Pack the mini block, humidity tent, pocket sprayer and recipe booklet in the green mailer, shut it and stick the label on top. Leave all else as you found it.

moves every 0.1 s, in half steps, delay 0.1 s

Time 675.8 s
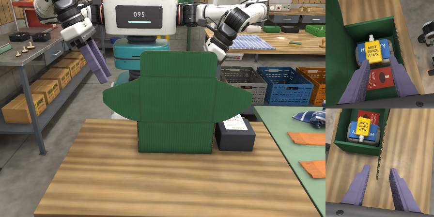C528 R461573434541591499498500400040e400532499 L526587459447585502506502600040e597533523

L586416462502494468500
L590432440501494463500
L592456424501496463500e424450450
L589486417499498465500
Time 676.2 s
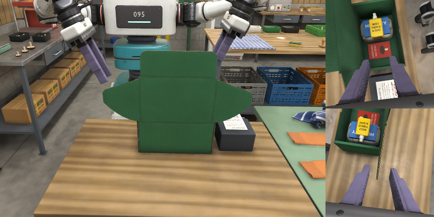C528 R461573434541591499498500400040e400532499 L545569451466594501502500600040e591523520

L583510418498500468500
L562524433498502475500
L539528452497502481500
L521520472
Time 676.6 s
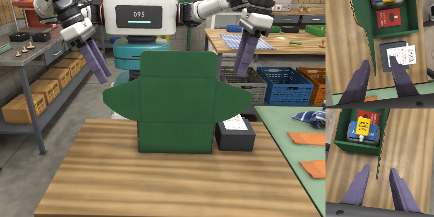C528 R461573434541591499498500400040e400532499 L562569435486599501502499600040e573520508

hold
hold
hold
hold
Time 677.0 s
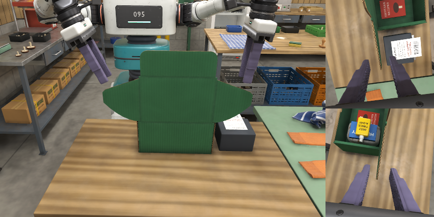C528 R461573434541591499498500400040e400532499 L565571432491600500503500600040e570521505

hold
hold
L499500498
hold
hold
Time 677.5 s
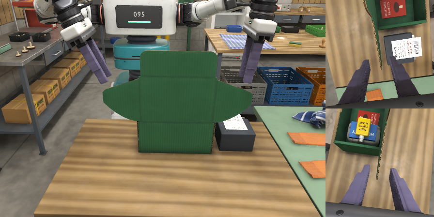C528 R461573434541591499498500400040e400532499 L565571432491600500503501600040e569521505

hold
R510524501 L498526500
R520546501 L494552500
R523554500500502502500 L494560500
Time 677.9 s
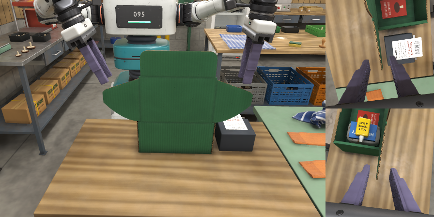C528 R462575434541591499498500400040e400533499 L564573432491600500503501600040e570522505

R520544501500502502460 L494552500500500500460
R512526501 L496530501
hold
L500500500
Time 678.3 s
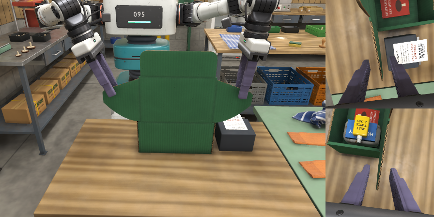C528 R466584435540592499497500400040e400538498 L563584432492600500503500600040e575526506

hold
hold
R500500500500502500500 L500500500
R499500504500508500500 L501500504500492500500
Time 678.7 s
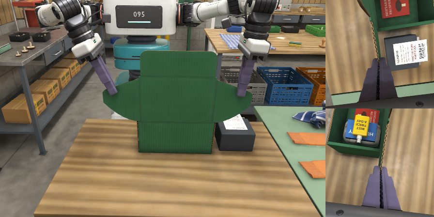C528 R466584435540592499497500400002e400538498 L563584432492600500503500600002e575526506

R499500510500516500500 L499500510500484500500
R501500519500528500500 L499500518500474500500
R504500526500538500500 L497500526500462500500
R509500531500546500500 L494500532500454500500
